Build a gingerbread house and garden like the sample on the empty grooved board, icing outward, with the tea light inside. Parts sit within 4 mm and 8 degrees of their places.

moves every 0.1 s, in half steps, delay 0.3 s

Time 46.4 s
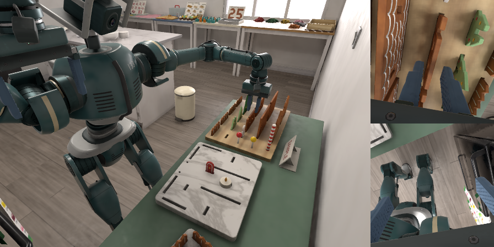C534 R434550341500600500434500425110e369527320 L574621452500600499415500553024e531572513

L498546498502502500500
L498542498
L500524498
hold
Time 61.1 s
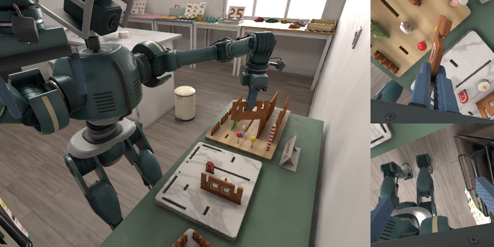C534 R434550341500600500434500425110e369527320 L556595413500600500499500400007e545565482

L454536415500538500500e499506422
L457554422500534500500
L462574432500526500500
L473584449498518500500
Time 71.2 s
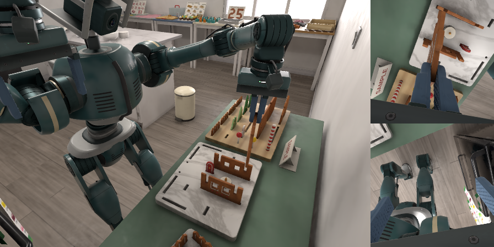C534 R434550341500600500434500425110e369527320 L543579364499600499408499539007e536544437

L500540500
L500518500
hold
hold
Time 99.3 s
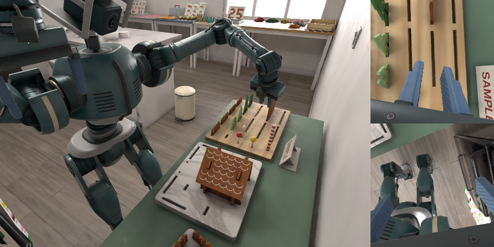C534 R434550341500600500434500425110e369527320 L582604438528587542572510432024e540544483

L525548536e504536518
L516538524
L507522511
hold
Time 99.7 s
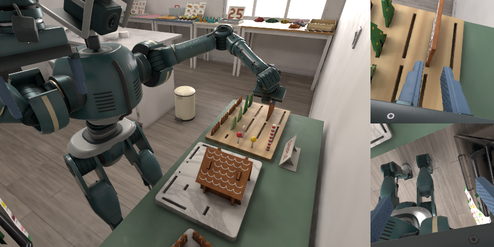C534 R434550341500600500434500425110e369527320 L592612453537572558585500447024e542552486

L500500500
hold
L502502502
L507512509e501516506
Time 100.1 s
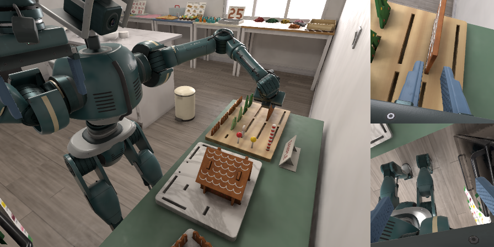C534 R434550341500600500434500425110e369527320 L594617456537572559585499447024e542555487

L512522519e501524514
L516528528e498522518
L516528526
L512522517
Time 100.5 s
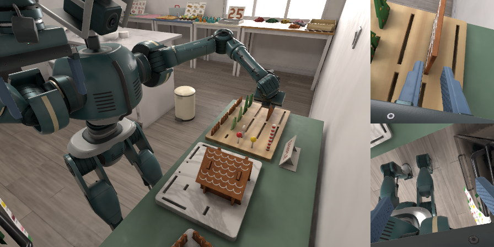C534 R434550341500600500434500425110e369527320 L595618457538572559585499447024e542556488

L507514511
hold
hold
hold
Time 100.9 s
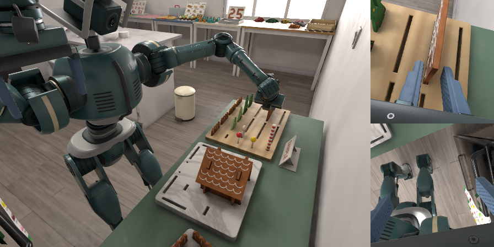C534 R434550341500600500434500425110e369527320 L598623462537572559585499447024e542560490

L500500500500500498476
hold
L500500500500500500500
hold
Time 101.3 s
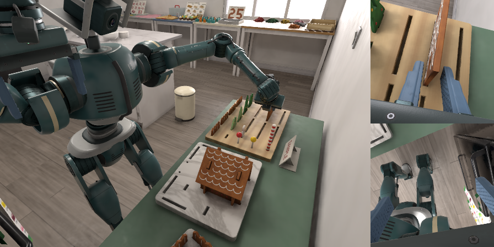C534 R434550341500600500434500425110e369527320 L598624462537572559585499447024e542560490

hold
hold
L500498500
L500482500
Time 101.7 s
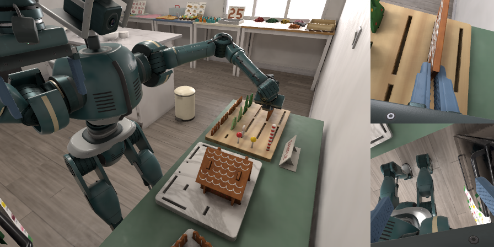C534 R434550341500600500434500425110e369527320 L598624462538571559585499447007e542560491

L498462498
L491440491
L480428482502502500500
L459422460504510502500
L439426440506522505500
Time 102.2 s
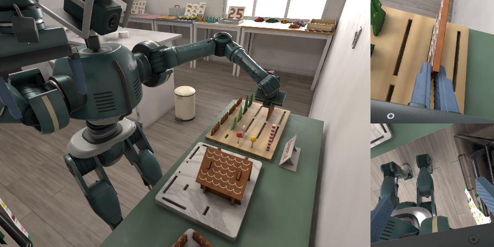C534 R434550341500600500434500425110e369527320 L598619462538572559585499447007e541559491

L425436423511538509500
L418450414517550512500
L412462408521558512500e504466460
L410470407523562512500e502462452
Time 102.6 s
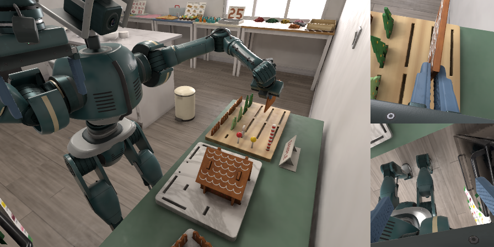C534 R434550341500600500434500425110e369527320 L588604453543571556578502438007e541554492

L408476405525562510500e498446438
L408478405527562509500e489434421
L408478405530560505500e478424408
L408480407532560503500e467422401
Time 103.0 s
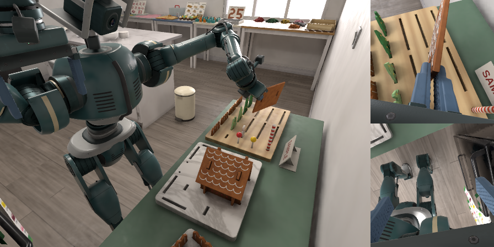C534 R434550341500600500434500425110e369527320 L571596434558568545545518413007e541548484

L410482407534558501500e458428394
L410486405536558499500e446434389
L410494405539556496500e439446382
L410508407537552493500e439470380
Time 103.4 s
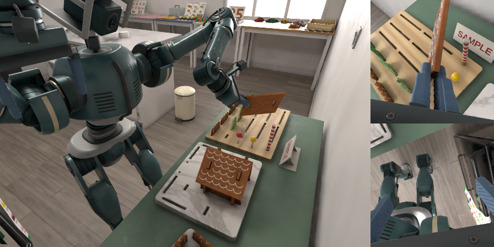C534 R434550341500600500434500425110e369527320 L552591414573562530504539408007e537533466

L418532414531544495500e445498382
L428556427525534494500e438506386
L450570449516522495500e449520405
L471574469508510497500e471534427
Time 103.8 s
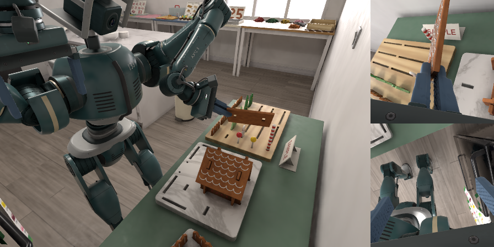C534 R434550341500600500434500425110e369527320 L534591395583553515473562426007e525523442

L484562478502504500500e488538451
L490544481e493530465
L493522487
hold
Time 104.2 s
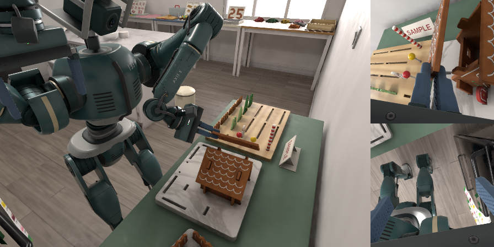C534 R434550341500600500434500425110e369527320 L525605385586550509466570437007e515527422

hold
hold
hold
L500500500
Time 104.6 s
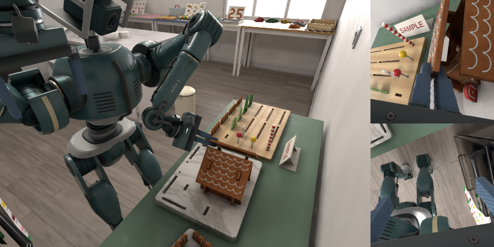C534 R434550341500600500434500425110e369527320 L523609383586550509466570437007e514531417

L498502500
L496504498
L497506494
L497506492
L497508492
L495508493
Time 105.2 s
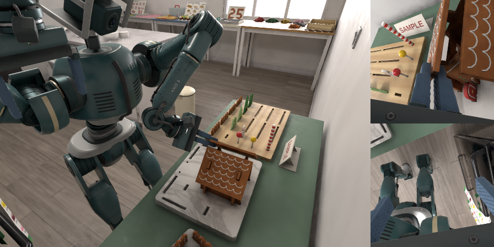C534 R434550341500600500434500425110e369527320 L523610383586550509466570437007e514531416

L495508493
L495510493
L498506496
hold
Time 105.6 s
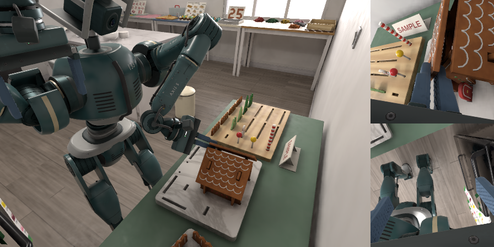C534 R434550341500600500434500425110e369527320 L522611381586550509466570437007e513533415

L500502500
hold
L500502500500500500510
hold
hold
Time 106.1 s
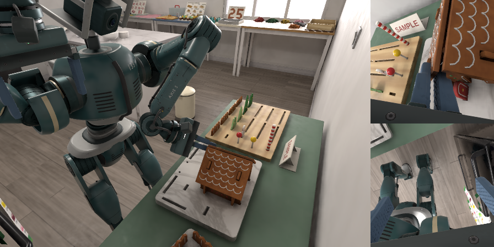C534 R434550341500600500434500425110e369527320 L522612380586550509466570437007e513534413

hold
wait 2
L484490499500500500514
L468478497
L458460498
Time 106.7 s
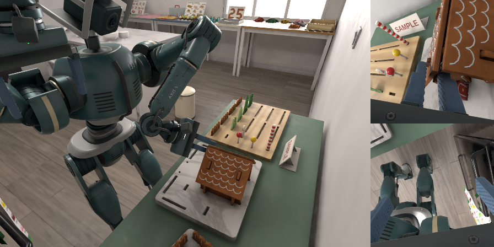C534 R434550341500600500434500425110e369527320 L522612380586550509466570437017e513534413

L464446503498500500500e477462510
L500438520492500499500e482434541
L543442538486502497500e506430571
L572466547476504496500e532452583
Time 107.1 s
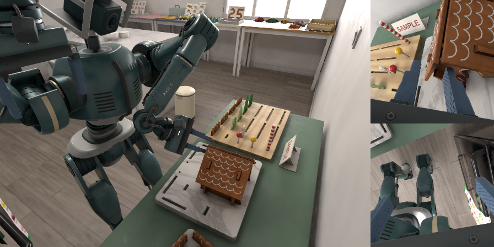C534 R434550341500600500434500425110e369527320 L516608380586550508466570437031e511532413

L580492546467508493500e557486580
L581508542463510493500e563504574
L577514539462510495500
L573518537462510497500e561520576
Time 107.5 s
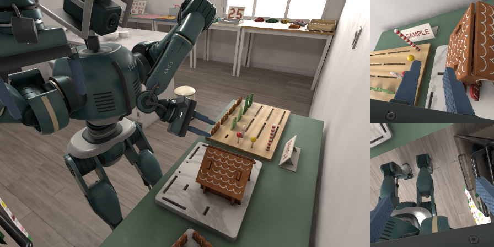C534 R434550341500600500434500425110e369527320 L522597386587549502466564431031e511520425

L571522535462512499500e574544591
L571524535462512499500e582566610
L571524535462512499500e576576630
L569522534464512501500e559588644
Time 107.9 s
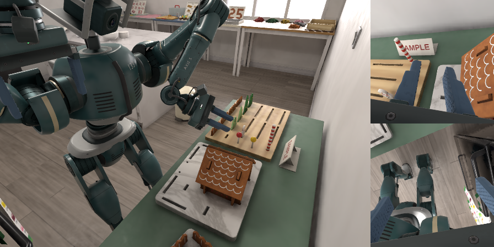C534 R434550341500600500434500425110e369527320 L538600394589542483463545418031e524522441

L565522532464514503500e537604660
L569524532464514503500e514618676
L575528535466514503500e484622671
L575530537474512502500e465602641
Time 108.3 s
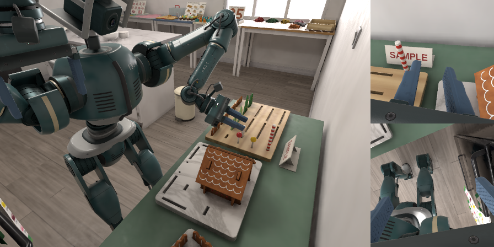C534 R434550341500600500434500425110e369527320 L553605402587535465456522413031e539537467

L571534535484508501500e465572597
L559532517e482544547
L544526500498502500500e497526510
L525516492
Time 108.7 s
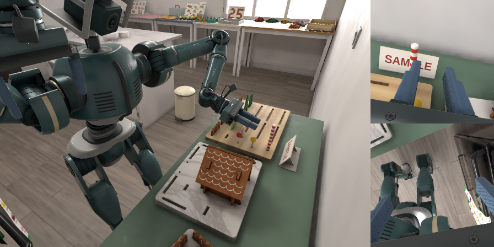C534 R434550341500600500434500425110e369527320 L568611409583527451449500414031e538560500

hold
L500498498
hold
hold
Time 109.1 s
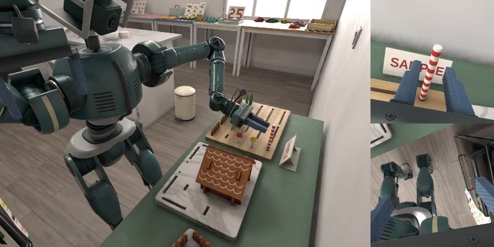C534 R434550341500600500434500425110e369527320 L578617411582526448447498415031e536567505

L511502493
L522504484e510504483
L522506484e507512489
L513506489e505512492
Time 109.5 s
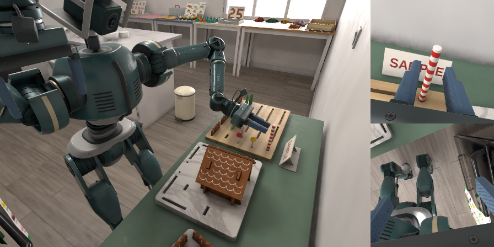C534 R434550341500600500434500425110e369527320 L578617411582526448447497415031e536567505

L507502495
hold
hold
hold
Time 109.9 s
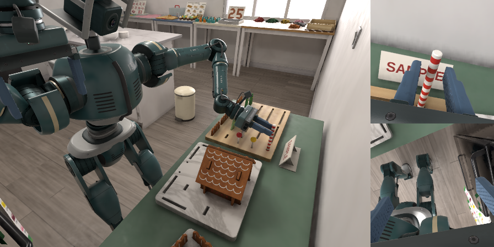C534 R434550341500600500434500425110e369527320 L582618408582526448447498415031e537569503

L500500502500500500476
hold
hold
Le500510504
hold
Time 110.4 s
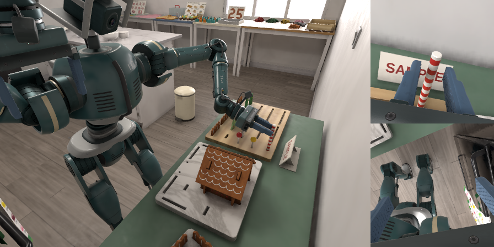C534 R434550341500600500434500425110e369527320 L582618408582526448447498415031e538568502

hold
hold
L500486500
L500470498500500500504
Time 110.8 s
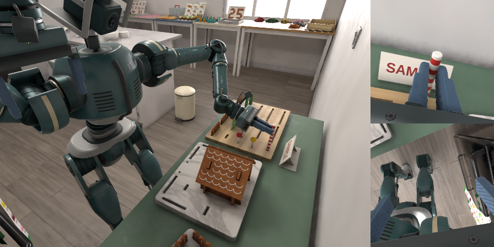C534 R434550341500600500434500425110e369527320 L582618408582526448447498415011e537570503

L491456485e500502504
L479450466502500504500
L466456451512498519500
L457466440523498536500
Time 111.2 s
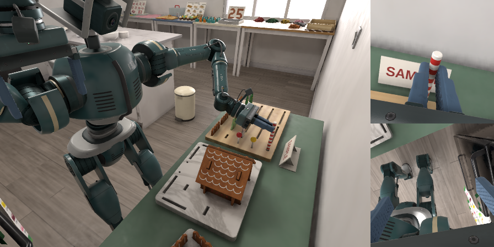C534 R434550341500600500434500425110e369527320 L582614408582526448447498415011e537569504

L453480439530500549500
L453488445533500555500
L452492451535500557500e513436419
L448492451537498560500e508436408
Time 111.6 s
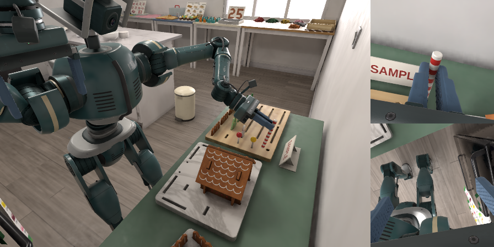C534 R434550341500600500434500425110e369527320 L574605397576545452448497415011e540565497

L446490451537498560500e503446400
L442490451537498562500
L442488452537498562500
L440488452537498560500
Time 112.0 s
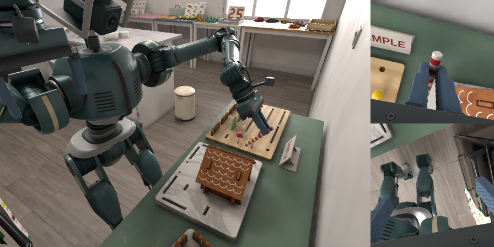C534 R434550341500600500434500425110e369527320 L564603386549581468449497414011e543552480

L438486450537498560500
L438484448539498558500e468500367
L441486442532498549500e459506374
L443490439519500532500e460512392
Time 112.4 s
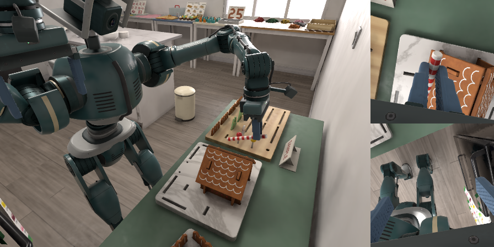C534 R434550341500600500434500425110e369527320 L552600376509599492451498413011e542547458

L460508452510500517500
L480526474
L495528491
L500514498
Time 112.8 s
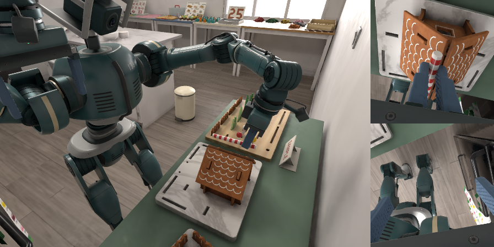C534 R434550341500600500434500425110e369527320 L540597364479597511451499413011e535548432

hold
hold
hold
hold
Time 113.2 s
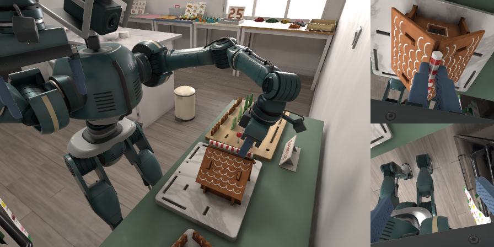C534 R434550341500600500434500425110e369527320 L539602362477597512451500413011e534551428

hold
L502500500
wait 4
L500504502
L500508502
L500510500
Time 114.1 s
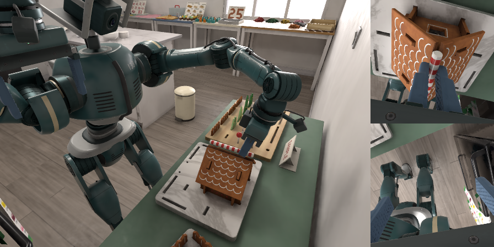C534 R434550341500600500434500425110e369527320 L539602362477597512451500413011e534551428

L500512500
L500512500
L500508500
hold
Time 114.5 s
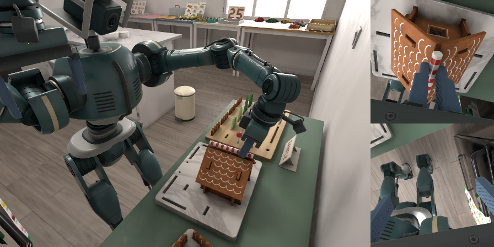C534 R434550341500600500434500425110e369527320 L539603362477597512451500413011e534552428

hold
L500500500500500500510
hold
hold
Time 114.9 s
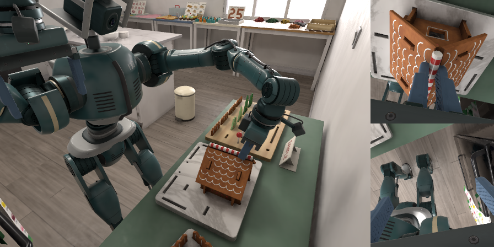C534 R434550341500600500434500425110e369527320 L539605362477597512451499413011e534553428

hold
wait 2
L504484498500500500503
L508468501
L510462523
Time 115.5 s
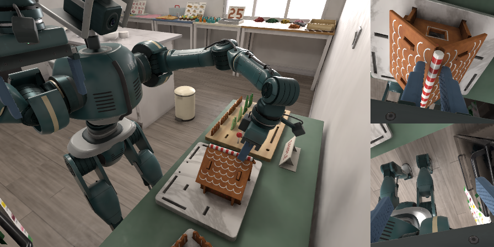C534 R434550341500600500434500425110e369527320 L539605362477597512451499413021e534553428

L513472553498504500500
L518490584494518499500e538484594
L521508604490532499500e540490614
L520518608488548499500
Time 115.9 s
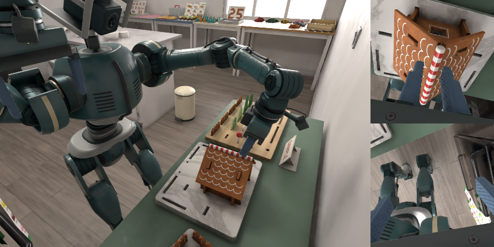C534 R434550341500600500434500425110e369527320 L540600364477597512451500413024e535551429

L519520604486560499500
L517522598484568499500
L517524598484568499500
L519526596486568497500e500520604
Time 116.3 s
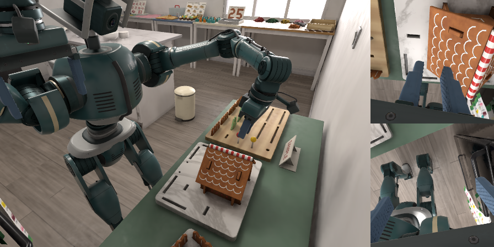C534 R434550341500600500434500425110e369527320 L544600383481598510434495425024e542549451

L519526596488568495500
L517526594490568495500
L517526594490568495500
L519526594490568495500
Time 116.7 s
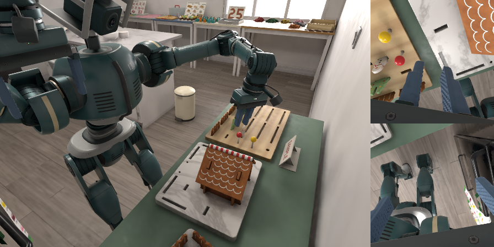C534 R434550341500600500434500425110e369527320 L547605404487599506407490465024e544554474

L519528594493566493500
L517532596495562493500
L515536596495556493500
L514538588496540496500
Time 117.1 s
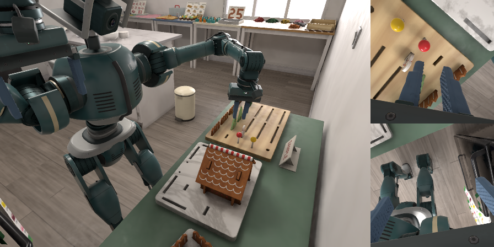C534 R434550341500600500434500425110e369527320 L551611423494600502401493514024e540560495

L511540573500522498500
L506540543
L502538518
L502524504
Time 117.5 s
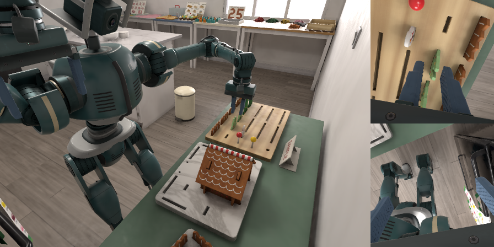C534 R434550341500600500434500425110e369527320 L554618443499600499413499550024e530567514

L500510502
hold
hold
L500516498
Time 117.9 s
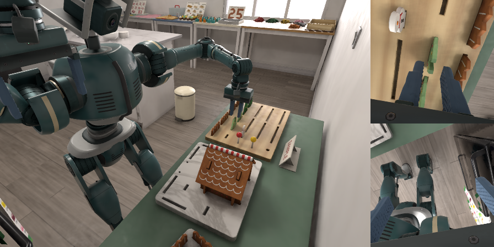C534 R434550341500600500434500425110e369527320 L555625449499600499415499553024e527569518

L500534498
L498544500
L498540500498502498500
L498530500
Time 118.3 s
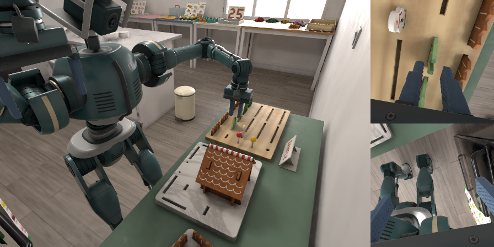C534 R434550341500600500434500425110e369527320 L555626449499600499415499553024e527570518

L500518500
hold
L500502500
hold
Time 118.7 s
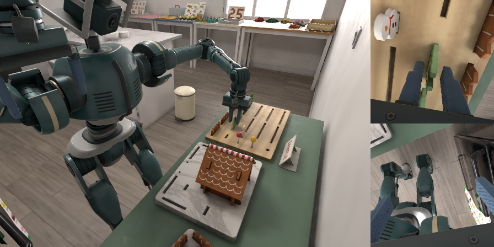C534 R434550341500600500434500425110e369527320 L555634449500600499416500553024e527570518

hold
L500500500500500500476
hold
L502500498
hold
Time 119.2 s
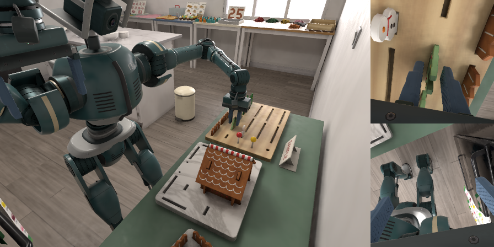C534 R434550341500600500434500425110e369527320 L555635449500600499415500553024e527571518

hold
L500500500
L500490500
L500474500
